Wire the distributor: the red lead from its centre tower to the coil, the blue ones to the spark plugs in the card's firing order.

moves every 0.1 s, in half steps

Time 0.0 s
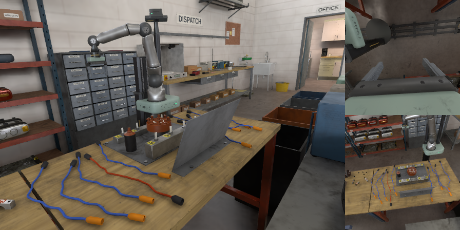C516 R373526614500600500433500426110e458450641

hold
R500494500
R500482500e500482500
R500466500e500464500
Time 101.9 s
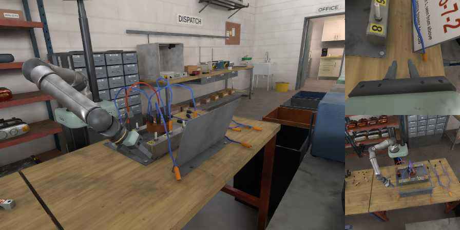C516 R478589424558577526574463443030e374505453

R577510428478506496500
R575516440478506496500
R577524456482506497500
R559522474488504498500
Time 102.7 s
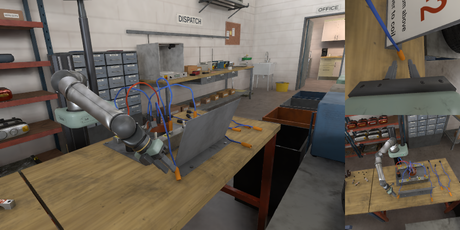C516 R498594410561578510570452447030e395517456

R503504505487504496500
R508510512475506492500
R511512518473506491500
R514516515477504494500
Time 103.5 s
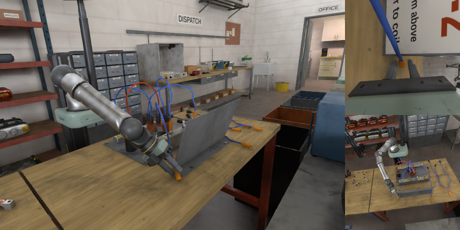C516 R504600414567574491564437456030e395512456

hold
R498500500500500502470
hold
hold
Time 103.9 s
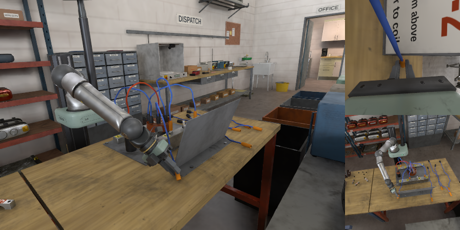C516 R504600414566575491564438456012e396511457

hold
hold
hold
R491466503500506500500
R479432502502512500500
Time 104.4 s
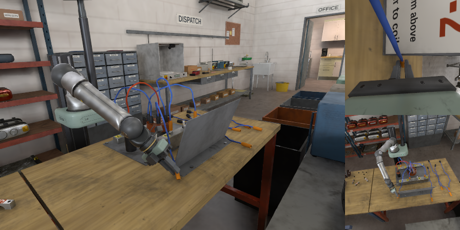C516 R503597414566574490563438454010e395508457

R461418505504520501500
R448418509506528501500
R443418514508532503500
R444420519508534503500
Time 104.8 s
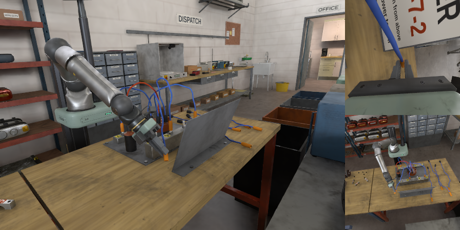C516 R492578416562576480553440440010e391483465

R449424526508536503500
R454424533508536503500
R463424540507534505500
R469422547509534506500
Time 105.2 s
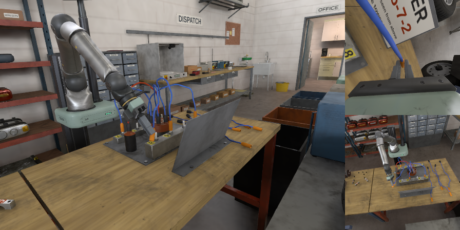C516 R482561423554578468536445425010e393459484

R476420555509534508500
R483420562509534508500
R490422567509534508500
R494426570507534507500
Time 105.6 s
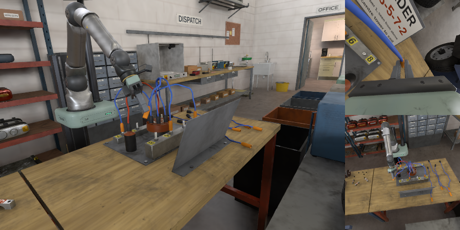C516 R477543436541583461517451414010e398444509

R500428573507532507500
R503432578507532507500
R506434580507532507500
R510438585505532507500
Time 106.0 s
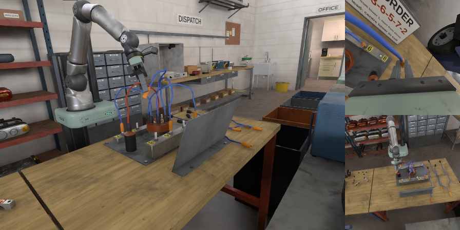C516 R477528453527586457496456410010e397438528

R509444589503534505500
R509450591504534503500
R509456591502534500500
R506464592500536498500
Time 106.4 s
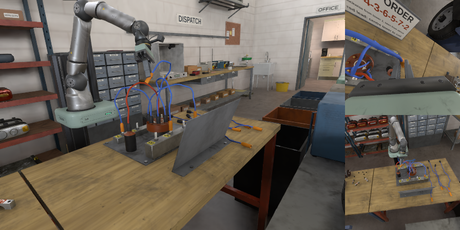C516 R479516473514588454473458413010e394435538

R504474592499536496500
R501484587499534494500
R497494585498534489500
R494504580496534487500
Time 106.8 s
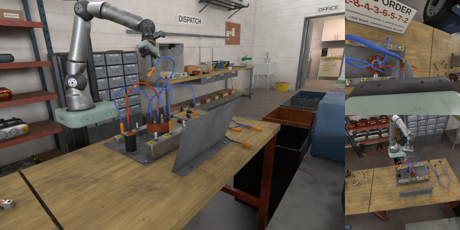C516 R479512493506586450449460424010e392434544

R489516575494534487500
R486526569495534485500
R481536562495532483500
R474546556493530483500e496500524
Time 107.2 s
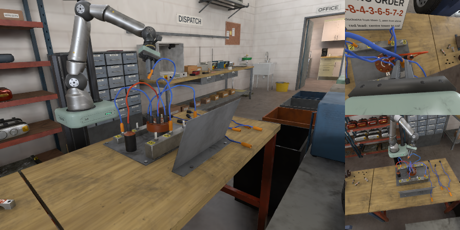C516 R475518508502584445427464442010e391434548

R469558549491528480500
R464568543492528478500
R460576534492526476500
R456584529492524476500
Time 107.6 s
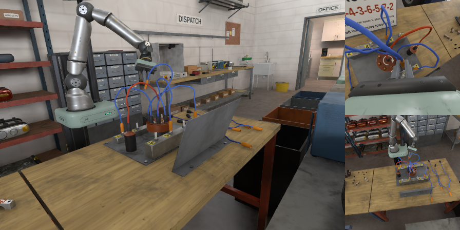C516 R467533518503579439411474462010e391435553

R455588525492522476500
R456590519494520479500
R457592515494518479500
R459594511494516479500
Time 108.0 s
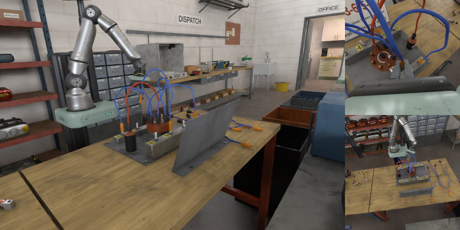C516 R457553522507574433403488477010e398438560

R464594508495514483500
R469592505496512485500e563548568
R477580502498508489500
R486562502499504494500
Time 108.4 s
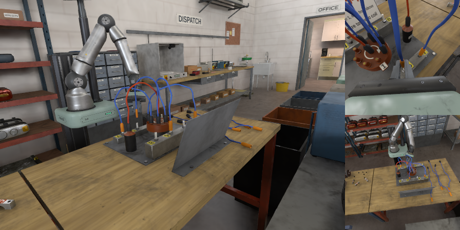C516 R450573523509571430401498486010e412448574

R496536501501502496500
hold
hold
hold
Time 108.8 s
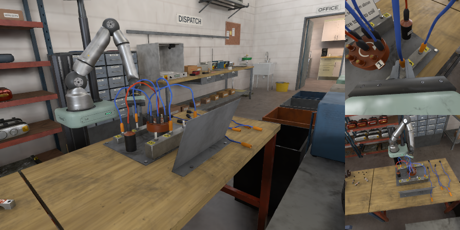C516 R450578524509571430401500487014e415451577

R500500500
R500506500496500499500
R500512502492500499500
R500516502492500499500
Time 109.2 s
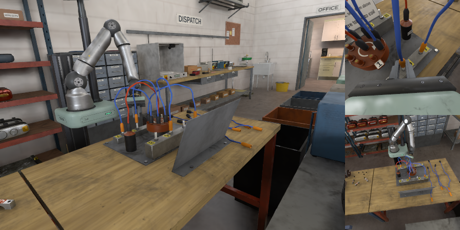C516 R450579524510569428401500487016e416454580

R500520500
R500522500
R501524496
R501522496502500500500
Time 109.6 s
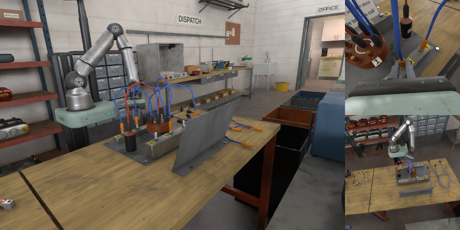C516 R450583524510568427401501487016e419458583

R501520494504500501500
R501524492
R502526490504500503500
R501522492
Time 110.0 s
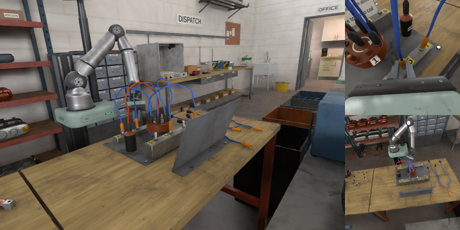C516 R450585524510568428401500487016e421459584

R501522492504500501500
hold
hold
R501510494502500500500
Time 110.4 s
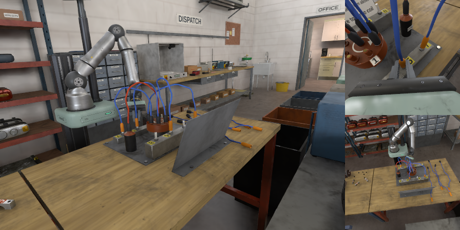C516 R450585524510568427401501487016e421459584

R501500496500500500500
R501498496498500502500
hold
R501496496498500500500
hold
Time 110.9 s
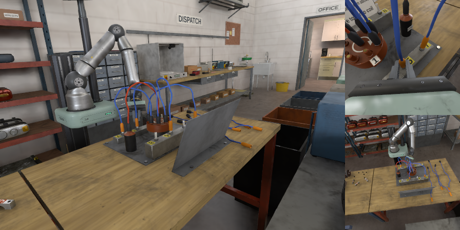C516 R450585524509568428401500487016e421459584

R500496498498500500511
hold
R500498498
hold
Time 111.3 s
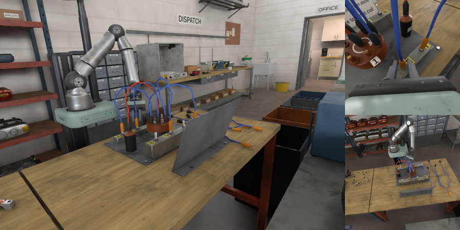C516 R450584524509568427401500488027e420459584

R499496504
R496476522
R495458540
R495466542507498507500
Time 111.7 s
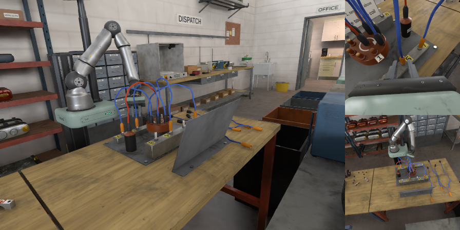C516 R449578530509568428401500487027e416454582

R496484534515496517500
R496496522519494521500
R494500513521494522508
R492498513521494520500
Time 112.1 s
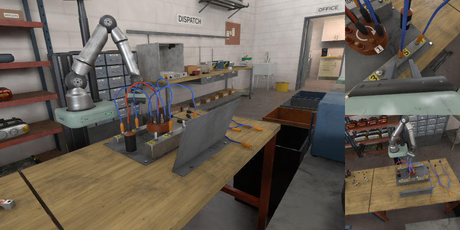C516 R448577534501579439403486482035e413448572

R490492512521494520500
R486490512521494520500
R486490508521496520500
R491494505514498513500
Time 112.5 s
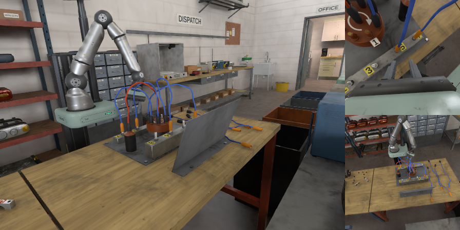C516 R445575537491587451406476475035e410444562

hold
hold
hold
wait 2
B500502500
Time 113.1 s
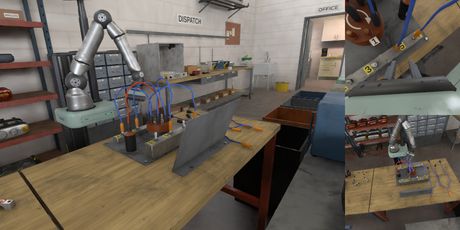C516 R445575537490587452406476475035e410443561

B500509500
B500518500
B500528500
B500537500
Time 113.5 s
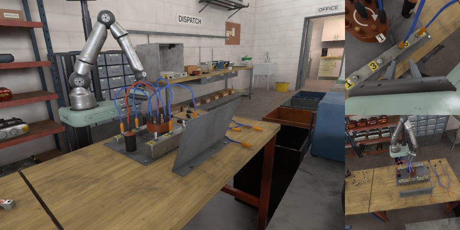C516 R450575542490587452406476475035e415443566

B499545500
B499551500
B500557499
B499562499
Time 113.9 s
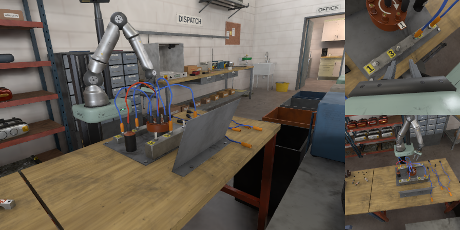C516 R465575558490587452406476475035e430443582

B499565500
B499566500
B499566500
B499565500
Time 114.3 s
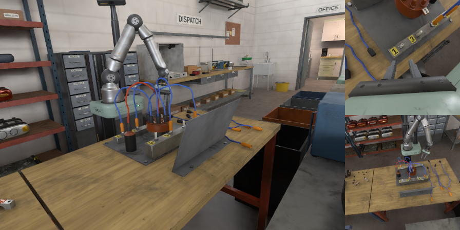C516 R485575581490587452406476475035e450443604

B499563500
B500559499
B499554499
B499548500
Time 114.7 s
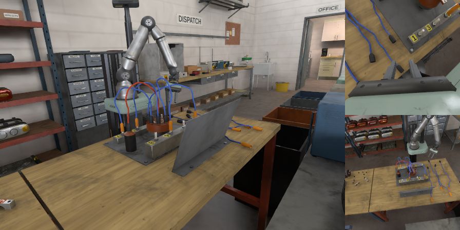C516 R503575600490587452406476475035e468443624

B499541500
B499533500
B500524500
B500515500
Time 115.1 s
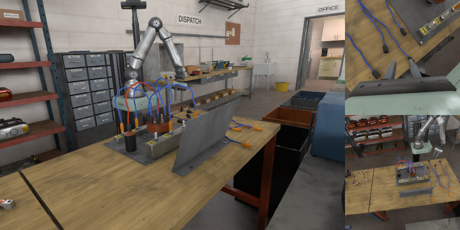C516 R513575612490587452406476475035e478443636

hold
hold
hold
hold
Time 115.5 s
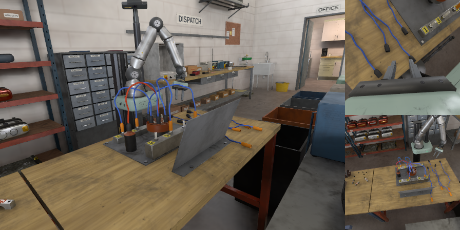C516 R514575613490587452406476475035e479443636

hold
hold
R498498489513496506500
R498498479527492511500
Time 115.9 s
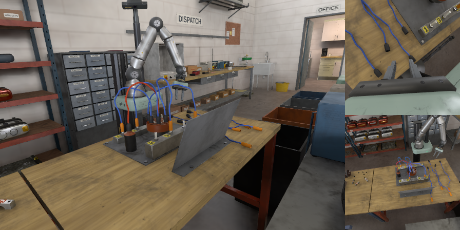C516 R514575612489589455407475473035e479443634

R497500471532490512500
R498500475532490512500
R499504473530490513500
R499508469531490511500
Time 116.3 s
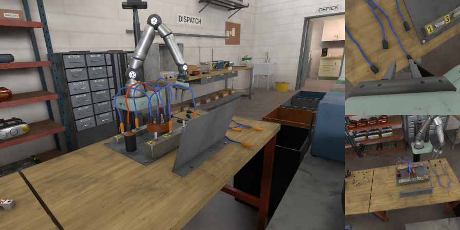C516 R514575606483596476412474460035e478441621

R500512467532490512500
R498516463532488512500
R499522459531488511500
R500526455531490511500
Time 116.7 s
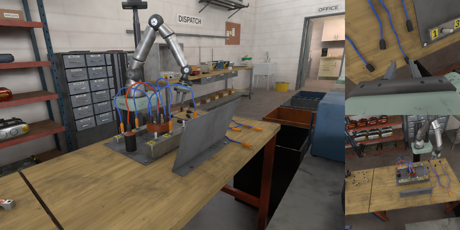C516 R513579598475597498418478447035e481445606

R501530449532490512500
R501532445533490510500
R502532443531490509500
R504532442531490511500
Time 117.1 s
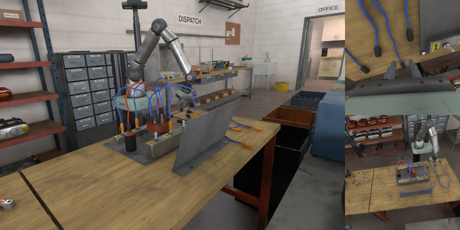C516 R514586586467592520424486436035e487455587

R506530444531490511500
R503528448531490511500
R500530455529490511500
R499534461527492509500
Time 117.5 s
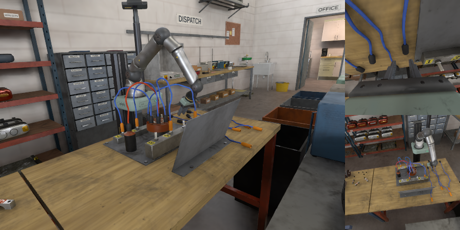C516 R514592574456582538430496429035e492470571

R499522480515496505500
R499508494504498501500
hold
hold
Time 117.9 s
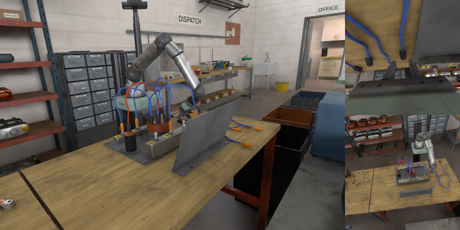C516 R514595571454578542432500427035e493476566

R495516503
R491532507
R489538506
R491534507
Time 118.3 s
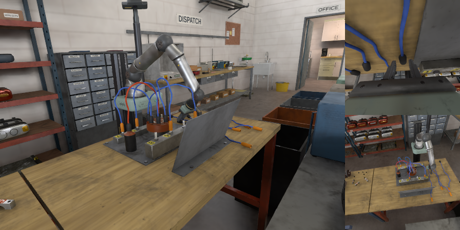C516 R513601572454578542432499427035e494479565

R493522505
hold
hold
R500500500500500500465
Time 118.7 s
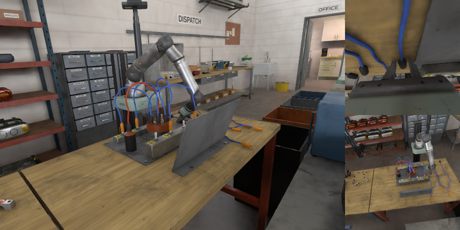C516 R512604573454578542432499427035e495480565

hold
hold
hold
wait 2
R507472516494504499500
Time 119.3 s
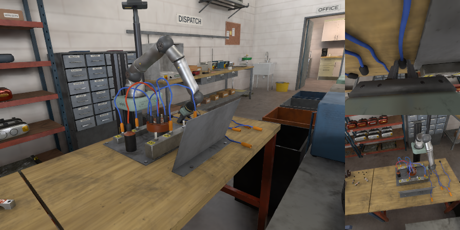C516 R512603573454578542431499427021e495480564

R514446535490508500500
R519438556484512501500
R524444571477518502500
R525448579475522502500
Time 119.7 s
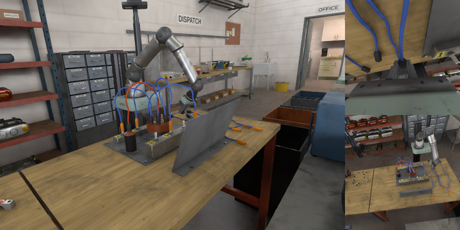C516 R517590587458584535424488436021e494467577

R522452581476524500500
R519456576474524498500
R514458573474524498500
R508458568474524498500
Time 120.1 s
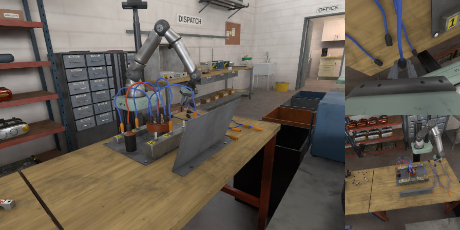C516 R520580604465590525413479455021e490454595

R500458559474524498500
R488458549474522498500
R475458536472522497500
R460458517472522497500
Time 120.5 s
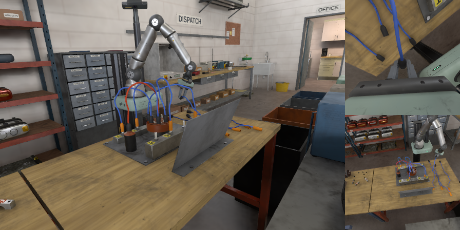C516 R516571613471595511406474477021e481444610

R447458499470520497500
R434460472469518501500
R427462453469518503500
R428468435471518503500
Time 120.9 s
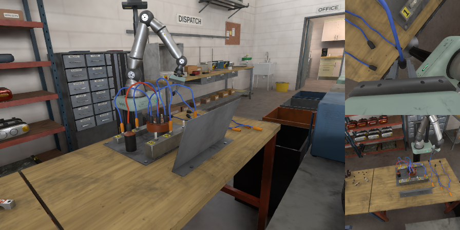C516 R502562606471596493404471497021e465436617

R434474422471518505500
R447480410471520505500
R456484403469520505500
R463488400468520507500
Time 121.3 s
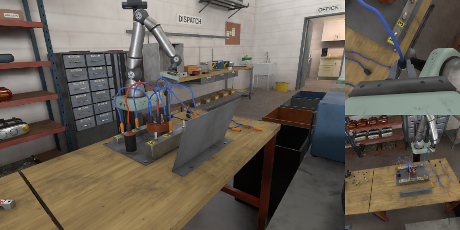C516 R490558586466591477406470518021e456433617

R471492398468520507500
R478498395469518503500
R482502393467516502500
R486506392467516500500
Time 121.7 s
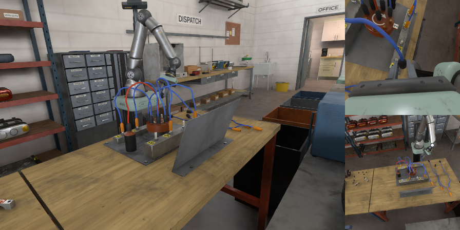C516 R485557563459583462411474538021e462435613

R489512390465514500500
R488518392464510498500
R492520395464508496500
R493526399464506496500
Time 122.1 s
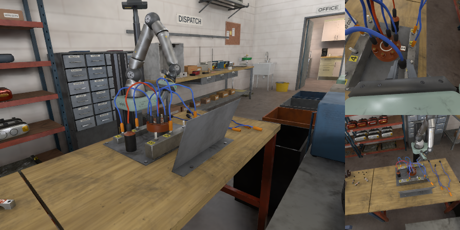C516 R482561540457572445415488551021e475441608

R494534406467504494500e580550473
R497540424474502496500e573552474
R497540449482502497500
R499524473490500498500
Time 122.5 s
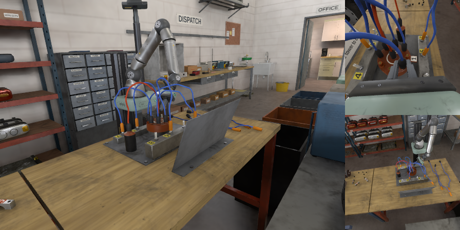C516 R481569525457562434416500554021e491451603

hold
hold
R502502500
hold
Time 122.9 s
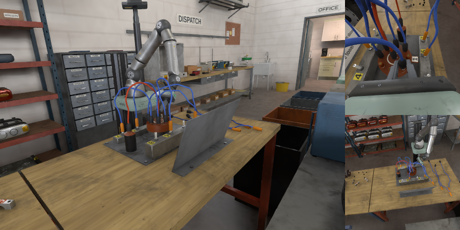C516 R481570525458562434416500554021e492453603

hold
hold
R499506496500500502500
R497510491
